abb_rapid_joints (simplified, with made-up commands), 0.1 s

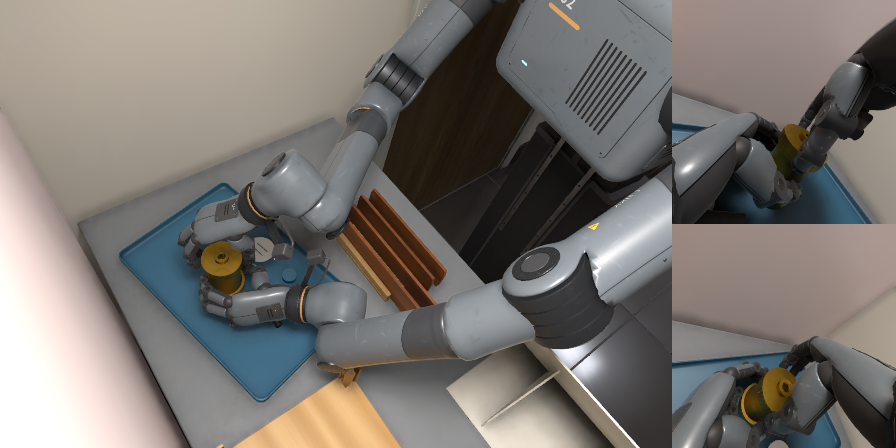R joints 25 10 -36 85 -12 -85 69, 617 -105 101, 1 -1 -100, 88 -47 1, 64, tips 15 5 123, 27 86 125, 6 86 124, -13 42 57. L joints 67 18 -123 51 -64 -36 -109, 616 -101 50, 18 -91 -37, -98 -19 1, 48, tips 17 -14 124, 26 -78 124, 6 -79 125, -14 -43 57. Torso joints 746. Base. Camera 723 312 832, -35 -45 -82, -87 47 12
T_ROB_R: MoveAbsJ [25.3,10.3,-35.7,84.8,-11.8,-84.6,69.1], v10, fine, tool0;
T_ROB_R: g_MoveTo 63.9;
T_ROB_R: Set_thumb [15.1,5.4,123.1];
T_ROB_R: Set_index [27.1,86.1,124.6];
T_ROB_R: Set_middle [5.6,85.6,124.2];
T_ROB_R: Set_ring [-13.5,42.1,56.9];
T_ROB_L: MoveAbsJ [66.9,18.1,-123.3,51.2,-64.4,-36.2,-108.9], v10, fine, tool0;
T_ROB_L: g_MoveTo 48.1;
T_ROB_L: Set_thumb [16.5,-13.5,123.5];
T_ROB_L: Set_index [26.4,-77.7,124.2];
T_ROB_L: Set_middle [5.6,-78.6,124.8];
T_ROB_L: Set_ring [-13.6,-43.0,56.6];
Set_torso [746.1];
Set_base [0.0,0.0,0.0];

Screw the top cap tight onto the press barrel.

T_ROB_R: MoveAbsJ [23.6,15.6,-36.0,89.8,-3.9,-77.3,56.4], v300, fine, tool0;
T_ROB_R: g_MoveTo 74.8;
T_ROB_R: Set_thumb [16.1,-1.6,123.1];
T_ROB_R: Set_index [28.1,93.1,124.6];
T_ROB_R: Set_middle [5.6,92.6,124.2];
T_ROB_R: Set_ring [-13.5,41.1,59.9];
T_ROB_L: MoveAbsJ [66.9,18.1,-123.3,51.4,-64.4,-36.2,-108.8], v10, fine, tool0;
T_ROB_L: g_MoveTo 33.7;
T_ROB_L: Set_thumb [22.6,-54.7,111.5];
T_ROB_L: Set_index [25.4,-56.8,119.3];
T_ROB_L: Set_middle [5.6,-56.8,118.0];
T_ROB_L: Set_ring [-13.5,-43.1,56.6];
